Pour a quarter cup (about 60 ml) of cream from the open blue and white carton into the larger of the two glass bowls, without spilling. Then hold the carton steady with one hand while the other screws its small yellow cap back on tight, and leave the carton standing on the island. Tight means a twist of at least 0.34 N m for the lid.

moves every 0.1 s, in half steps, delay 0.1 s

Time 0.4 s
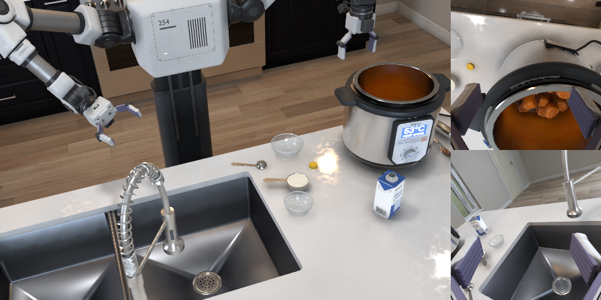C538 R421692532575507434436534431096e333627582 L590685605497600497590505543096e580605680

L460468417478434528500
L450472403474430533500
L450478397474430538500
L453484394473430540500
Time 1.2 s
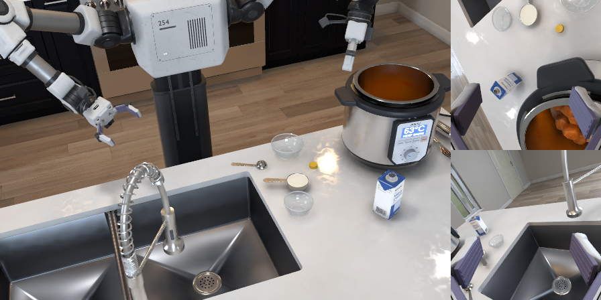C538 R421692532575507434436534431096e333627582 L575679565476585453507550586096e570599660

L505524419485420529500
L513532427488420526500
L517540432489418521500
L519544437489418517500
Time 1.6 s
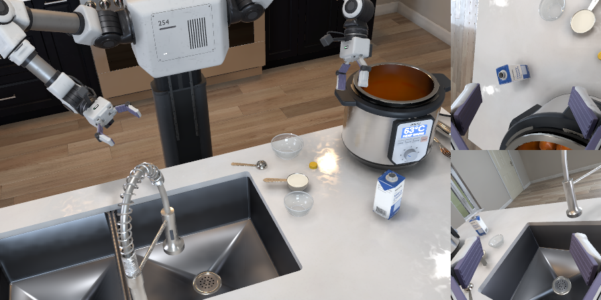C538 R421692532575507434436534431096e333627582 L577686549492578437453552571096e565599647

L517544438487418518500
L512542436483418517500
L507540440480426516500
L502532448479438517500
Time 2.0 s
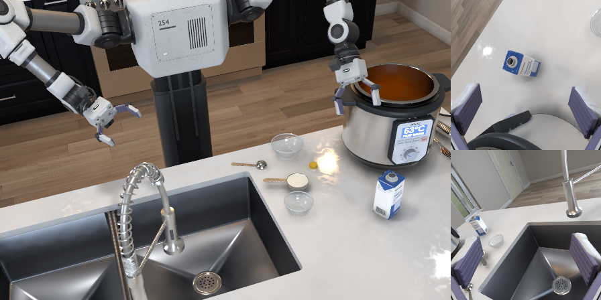C538 R421692532575507434436534431096e333627582 L579695536519572433418549530096e553602629

L499526453476448516500
L499528453473446519500
L502536450468438523500
L510542453466434528500
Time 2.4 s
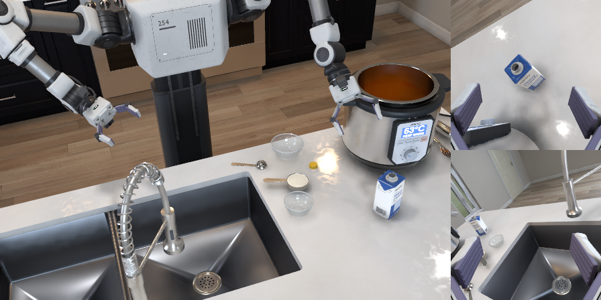C538 R421692532575507434436534431096e333627582 L579700527533565432409540494096e546607619

L523546464467430532500
L533548481474432533500
L537546497481438533500
L533538507488450530500
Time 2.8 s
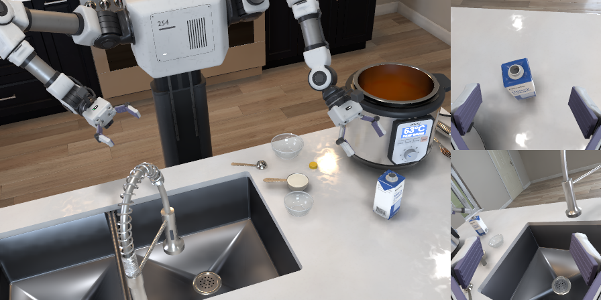C538 R421692531575507434436534431096e333627583 L584711520551563441419511442096e540620605

L525530510492464524500
L514518508495480515500
L507508506498492507500
hold
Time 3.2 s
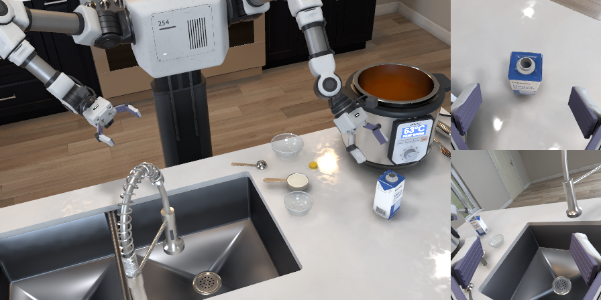C538 R421692532575507434436534431096e333627583 L587715520553567447430500429096e541623603

L500498504500500500500
L500498504
hold
L503504503
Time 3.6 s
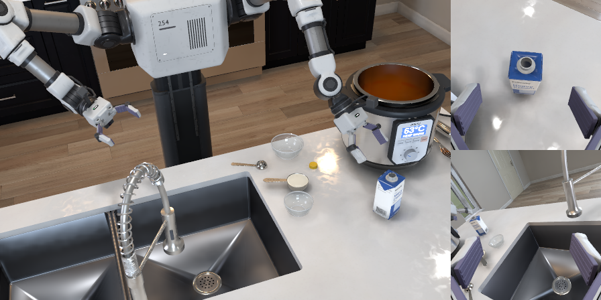C538 R421692532575507434436534431096e333627583 L587715520553567448430500429096e541623603

L508522499
L512544493500502500500
L518564487500504500500
L521574483500504500500
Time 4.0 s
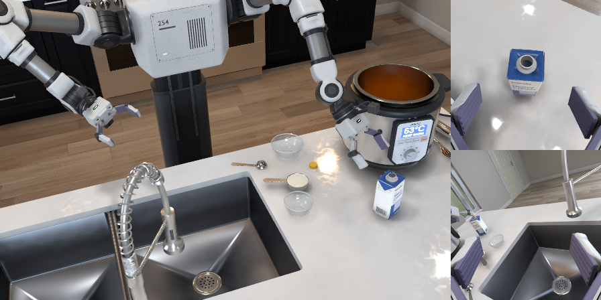C538 R421692532575507434436534431096e333627583 L589721519552567448429500429096e542627602

L523578483500504500500
L521576483499504498500
L524570480497504499500
L526564477
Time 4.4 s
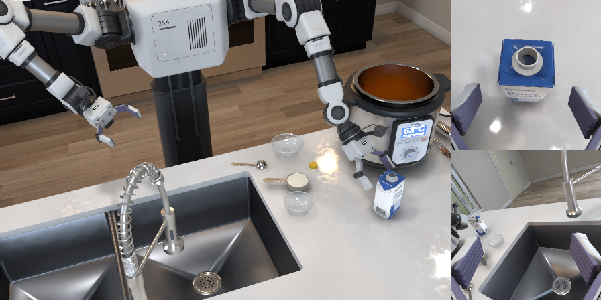C538 R421692532575507434436534431096e333627583 L593736515551567447428501431096e545642597

L526546479498502501500
L521530483
L512512491
hold
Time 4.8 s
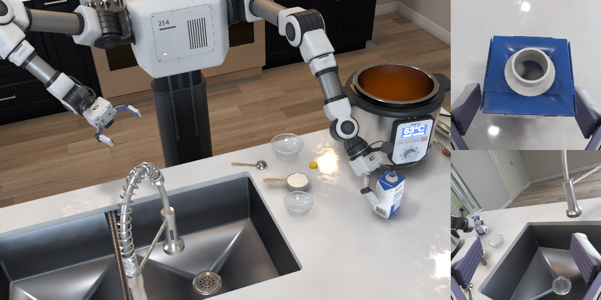C538 R421692532575507434436534431096e333627583 L598745510550567446427500432096e548655595

hold
hold
hold
L500500506
L500500506500500500460
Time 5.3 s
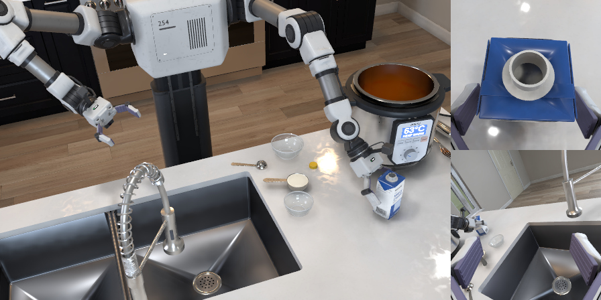C538 R421692532575507434436534431096e333627583 L598745509551567446427500432096e548657595

L500500506500500500460
L500498506500500500460
L498498507500500500476
hold
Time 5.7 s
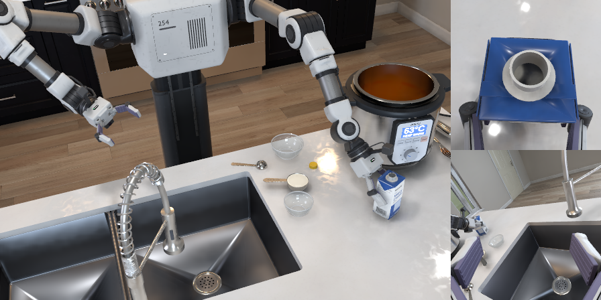C538 R421692532575507434436534431096e333627583 L598745510551567446427500432055e548657595

hold
R506500504500498500500 L498494505
R526502505498488501500 L495474508500502500500
R552508508496474501500 L486452514501506504500
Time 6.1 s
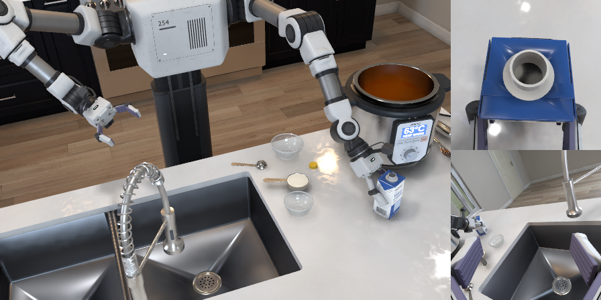C538 R421692532575507435437534430096e333627582 L598745510551567446427500432054e548657595

R581512510494460500500 L459444528508514510500
R601518513494452500500 L430450546513522517500
R612520513494446500500 L409456558514530520500
R613522515495444498500 L400462564515534522500
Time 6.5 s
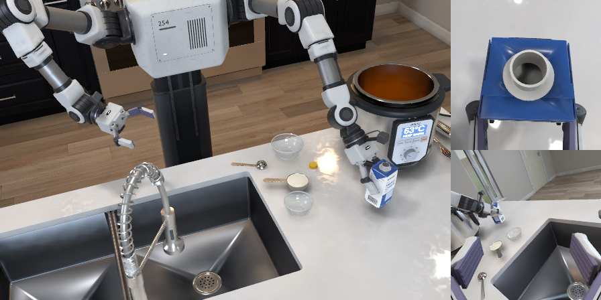C538 R438696533591506458459531414096e366620567 L588735515539574445420498440054e547637599

R613522515495442498500 L395470568514538525500
R610522514493442498500 L394478570512540525500
R612520513493442498500 L395482579507542525500
R610518514494444496500 L397486584506542526500
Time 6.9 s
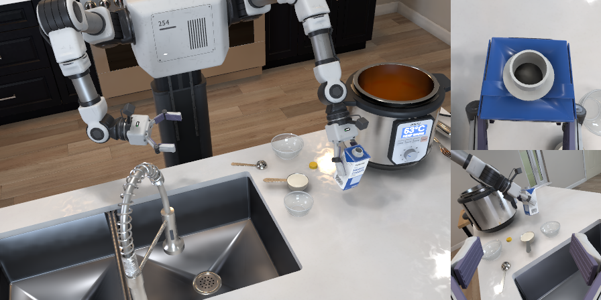C538 R461700535600504498497527404096e398625560 L569730526512583446408489462054e546622606

R610518514494444496500 L401486589503540525500
R608520514495444498500 L406486591503538525500
R608520513493446498500 L412484594500534523500
R604520514493448498500 L415484597498532524500
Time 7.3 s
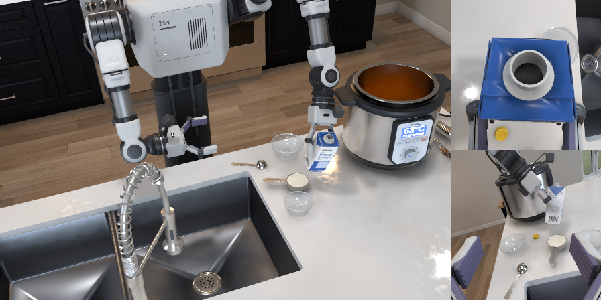C538 R484705537593503537535525410096e422639559 L551726543485584448404475487054e548613614

R598516516492452497500 L417484598496530523500
R587514516495458498500 L419484597493530522500
R568510515495468498500 L420486599491528523500
R545504513495480498500 L420490599490528525500
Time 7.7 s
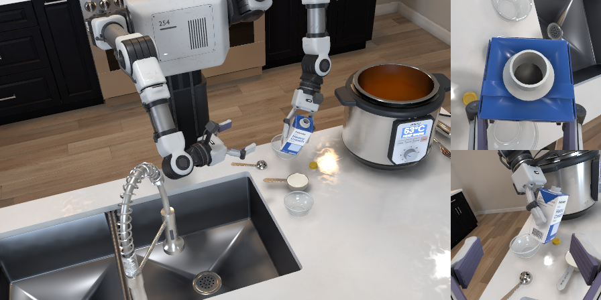C538 R501708539577505564561521424096e434655561 L537724559466579450407463504054e552609620

R522500507497490497500 L420502599487530527500
L427518596483530528500
L449548586481526529500
L471568571483520528500
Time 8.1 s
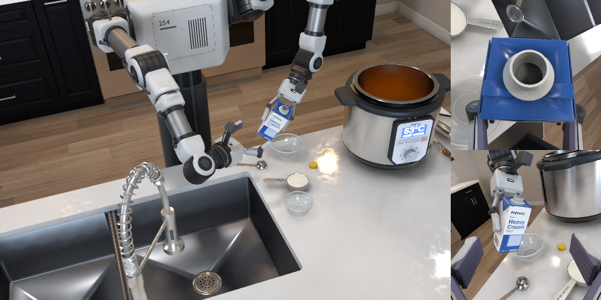C538 R508710541570506572569520431096e438665562 L523725578444567452417450525054e564613626

L485562551496512534500
L487538533509506540500
L483512522518502542500
L480498516520500542500
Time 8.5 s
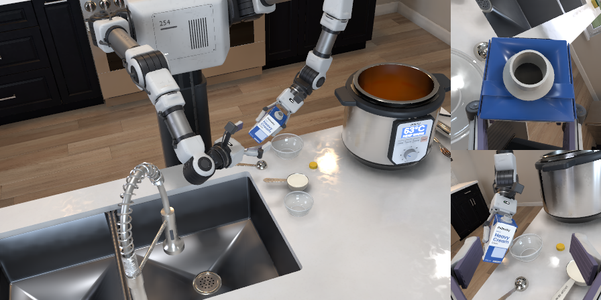C538 R508710540570506571569519430096e438664562 L519737589424548456436431534054e578635624

L483490511521500537500
L488488507517500532500
L491488505512500525500
L493490505509500518500
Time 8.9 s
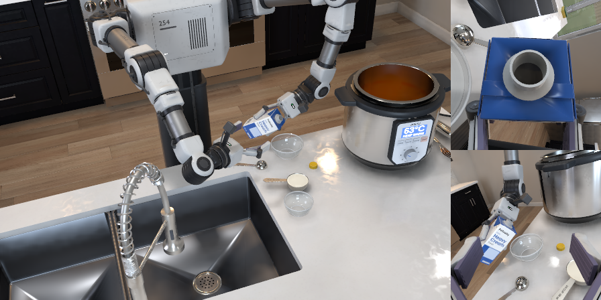C538 R508709540570506571569519430096e438664562 L516735591415535461454415524054e578640622

hold
L496494501
hold
hold
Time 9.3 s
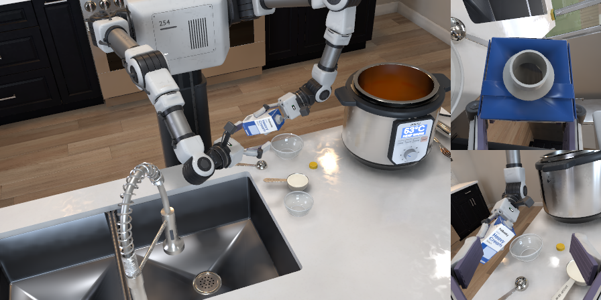C538 R508710540570506571569519430096e438664562 L516734591412530463461410520054e578641621

hold
hold
hold
R494496507 L495496504
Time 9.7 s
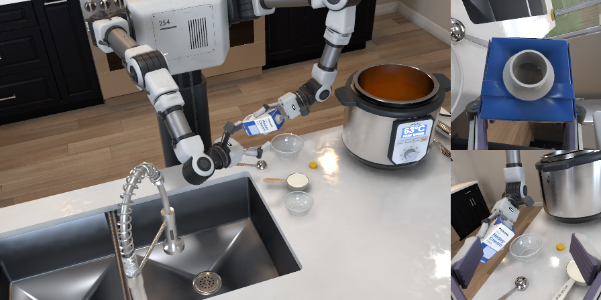C538 R508710540570506571569519430096e438664562 L516734591412530462461410521054e578641621

R492494507
hold
hold
L498498501501500502500
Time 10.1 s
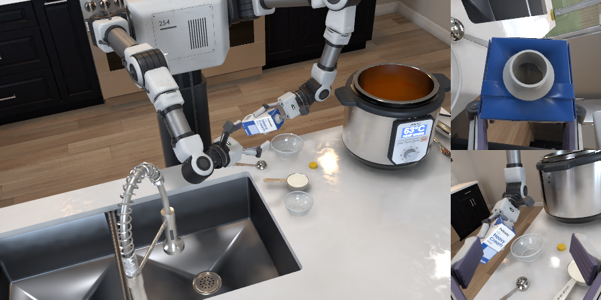C538 R507709541570506571569519430096e438663562 L516734591412530462461410521054e578641621

hold
hold
hold
hold
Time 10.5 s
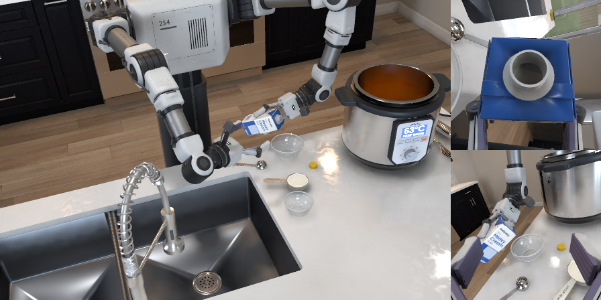C538 R507709541570506571569519430096e438663562 L516734591412529463461410520054e578641621

hold
hold
hold
hold
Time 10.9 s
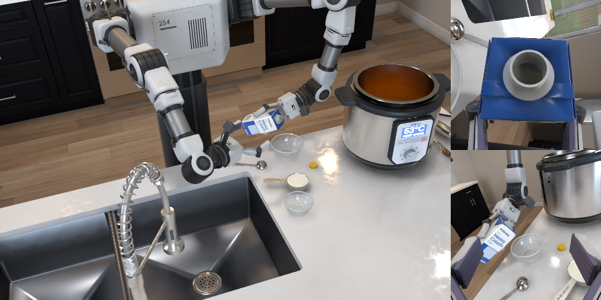C538 R507709541570506571569519430096e438663562 L516734591412529463461410520054e578641621

hold
hold
hold
L495494504504500509500
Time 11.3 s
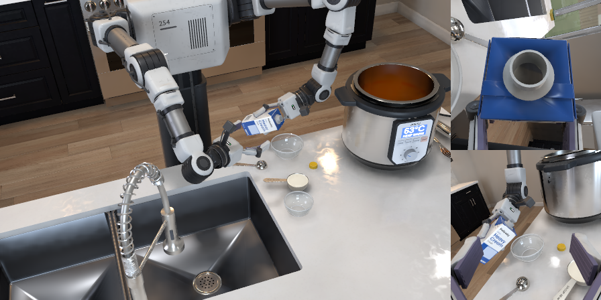C538 R507709541570506571569519430096e438663562 L516734591412529463461410520054e578641621

L493490505508500521500
L493490505513500527500
L495492504515500528500
L494494502515500528500
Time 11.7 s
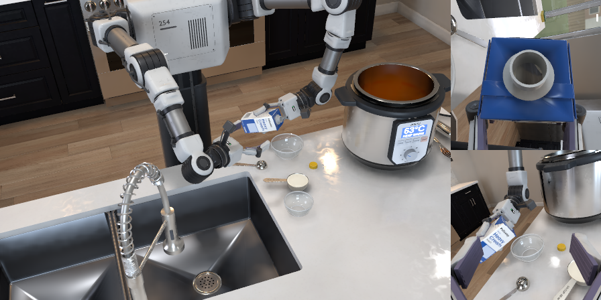C538 R507709541570506571569519430096e438663562 L515733591409521464472405516054e578644619

L496496501512500525500
L497496503508500516500
L497496503
hold
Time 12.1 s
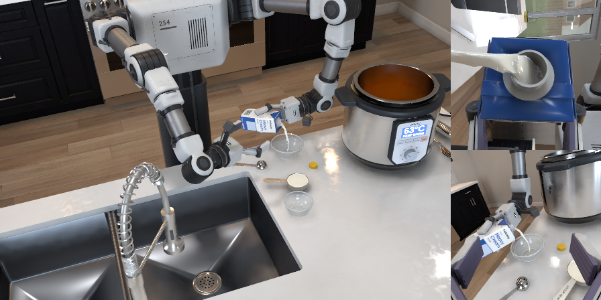C538 R507709541570506571569519430096e438663562 L515733591407509465488401507054e577650616

hold
hold
hold
hold
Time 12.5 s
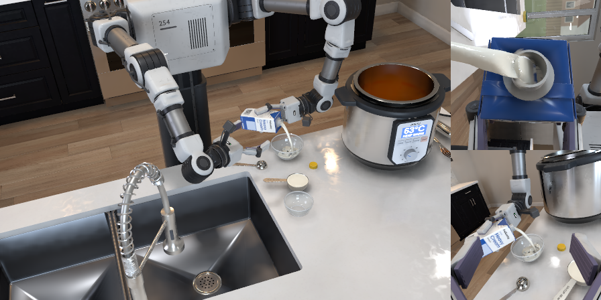C538 R507709541570506571569519430096e438663562 L515733592407509465488401506054e577650616

hold
hold
hold
hold
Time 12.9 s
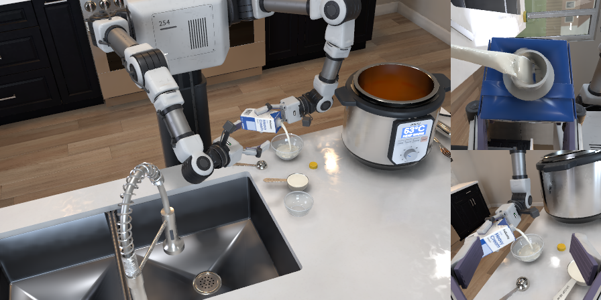C538 R507709541570506571569519430096e438663562 L515733592407509465488401506054e577650616

hold
hold
hold
hold
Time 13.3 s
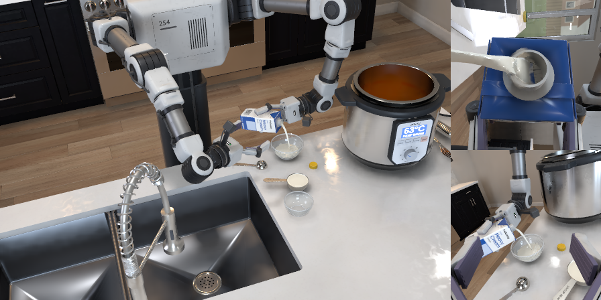C538 R507709541570506571569519430096e438663562 L515733592407509465488401506054e577650616

hold
hold
L498498501499500498500
L498498501493500488500
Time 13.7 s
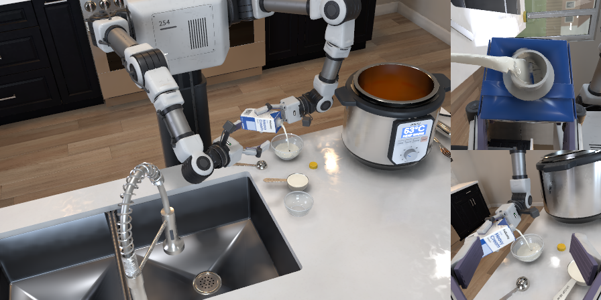C538 R507709541570506571569519430096e438663562 L515733592407509465488401506054e577650616

L498498501486500475500
L499500503483500468500
L501504502483500466500
L504508499483500466500
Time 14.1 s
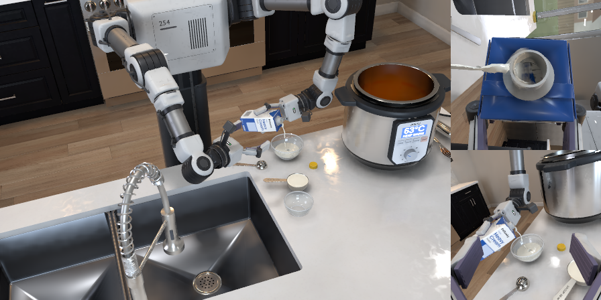C538 R507709541570506571569519430096e438663562 L515733591408519464475404514054e578645619

L506510498483500466500
L505510496483500466500
L506508498483500466500
L507506497483500468500
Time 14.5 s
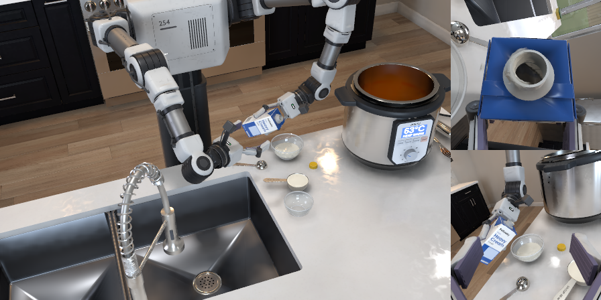C538 R507709541570506571569519430096e438663562 L517736591416537460451417526054e578638622

L507502497484500470500
L504500499490500480500
L500498500495500491500
hold
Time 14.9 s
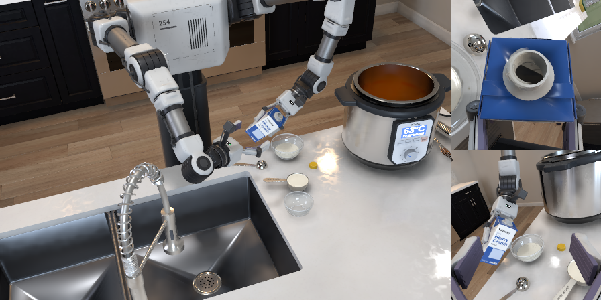C538 R507709541570506571569519430096e438663562 L518737590423547456438429533054e578635624

L498496501500500500500
hold
hold
L488480496497504497500
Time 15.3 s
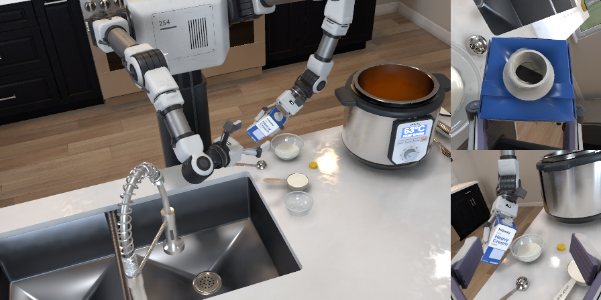C538 R507709541570506571569519430096e438663562 L518736590424547456437430533054e578635624

L480462486493508492500
L478448465487512483500
L485446448483514477500
L495456431479516472500
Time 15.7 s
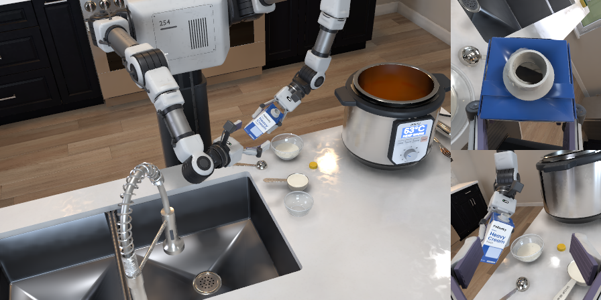C538 R508709541570506571569519430096e438663562 L516729585425551458434437541054e568624621

L506468421476516471500
L512476418476518471500
L511478423476518471500
L512482429477516473500
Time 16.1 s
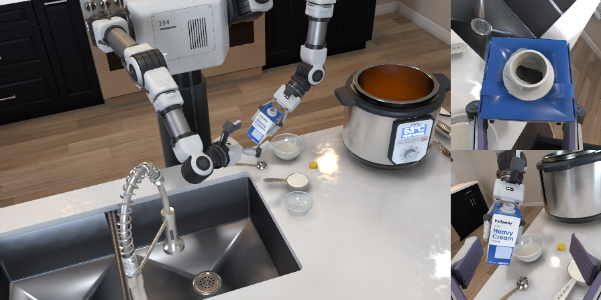C538 R507709541570506571569519430096e438663562 L516724571430558458430456556054e557617617

R498498507500500500490 L509484439478514476500
R514500520 L507488452482512481500
R531504537 L507490463486508486500
R545504549 L506494481493504494500
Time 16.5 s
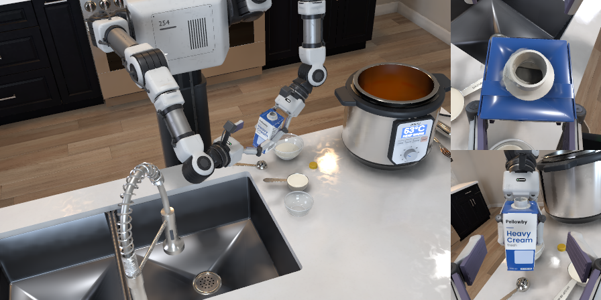C538 R509709543570506571569519430086e440662563 L518721557436564457431478569054e547614613

R549502554 L502496495
R543502550
R533500541500500500465
R516498524
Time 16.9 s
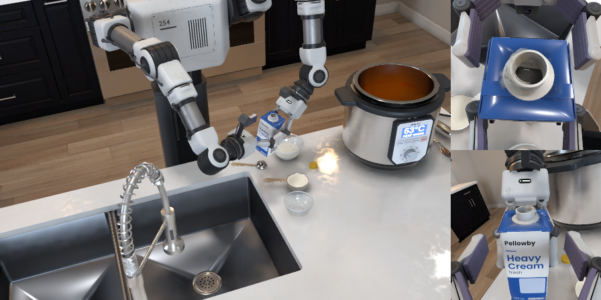C538 R518710551570506571569520430086e446660567 L519721555437564456432480571054e547614612

hold
hold
L496498501499500498500
hold
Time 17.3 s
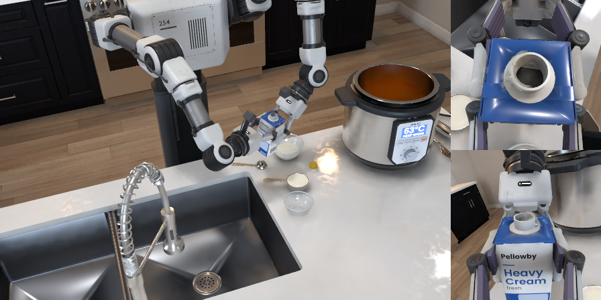C538 R521711554570506571569519430053e448659568 L519721555437564456432480570054e547614612

R497498503500500500497
hold
hold
hold
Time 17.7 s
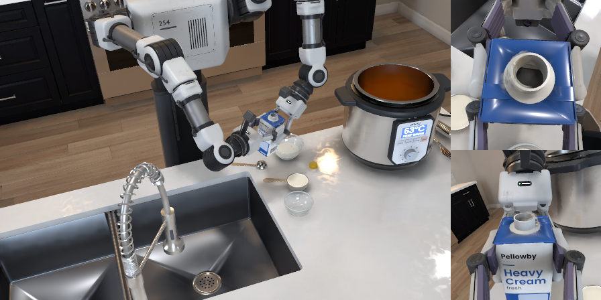C538 R521711554570506571569519430053e448659568 L519721555437564456432481570054e547614612

hold
L497498503500500500523
hold
hold
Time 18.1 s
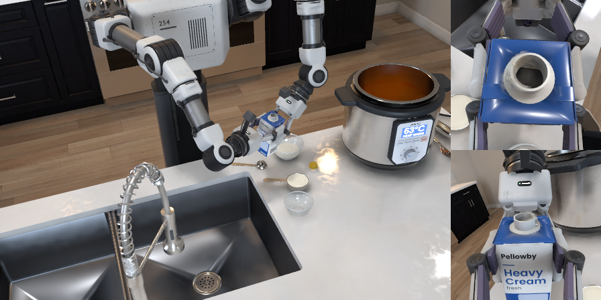C538 R521711554570506571569519430053e448659568 L519721555437564456432481570067e547614612

hold
L505490507
L520474518
L541468534500504494500
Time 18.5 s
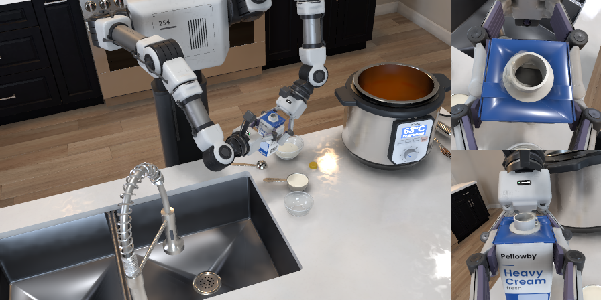C538 R521711554570506571569519430053e448659568 L520720556437564456432481570077e549613615

L562478551500512483500
L569502553503526469496
L564526540504540456500
L547540523507550446487
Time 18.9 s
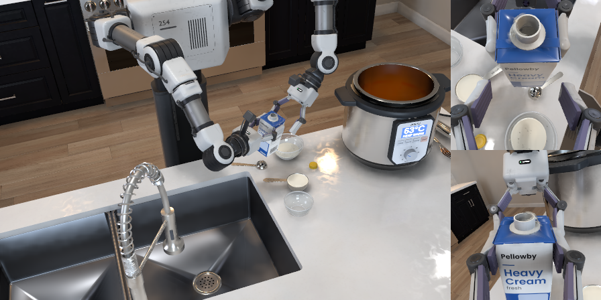C538 R521711554570506571569519430053e448659568 L531717564440570461436487576074e559610624

L532542518508556441500
L524540525510556441487
L523538543508556441500
L530540544505558445500
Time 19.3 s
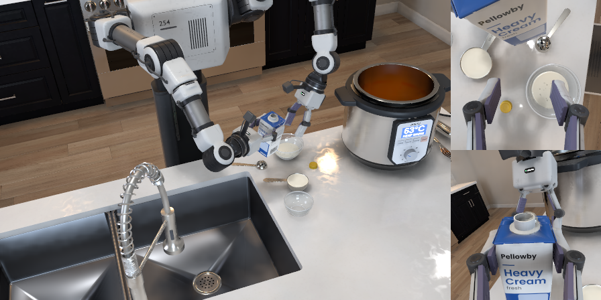C538 R520711553570506571569519430053e447659568 L540726569464592485470503595049e550609619

L539546530503560445500
L546552497504550456500
L547552461507530467500
L543544445509512477500
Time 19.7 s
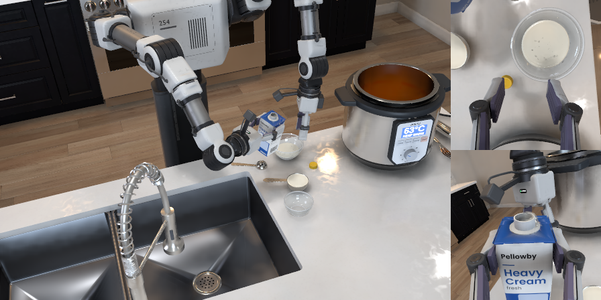C538 R521711554570506571569519430053e448660568 L548735573491600495507505600049e543614611

L533532451508502486500
L518518469505500492500
L506506489
hold
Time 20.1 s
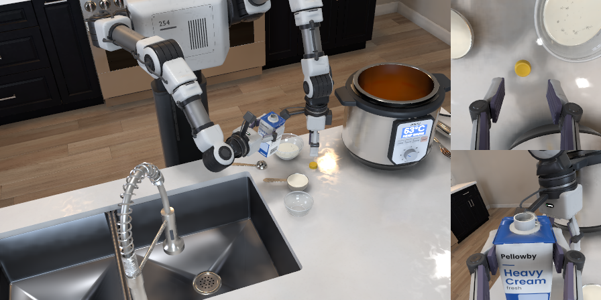C538 R521711553570506571569520430053e448659568 L554741564499600500509500600049e542620606

hold
hold
L497518499
L497538497
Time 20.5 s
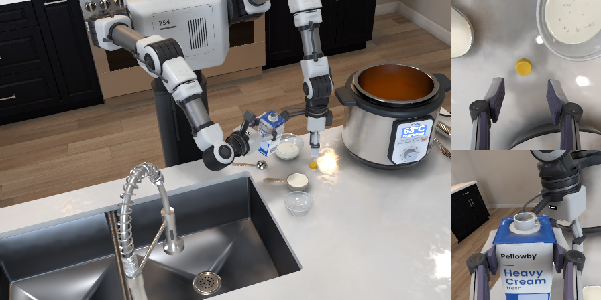C538 R521711554570506571569519430053e448659568 L554741564500600500509500600049e542621605

L497554499
L497556499
L498548501
L497534503
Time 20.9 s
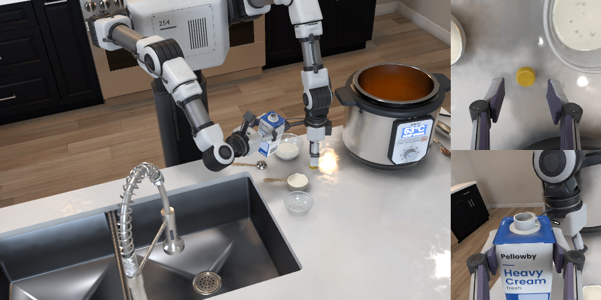C538 R521711554570506571569519430053e448659568 L554751563500600501509499600049e542628601

L497516503
L496504501
hold
hold
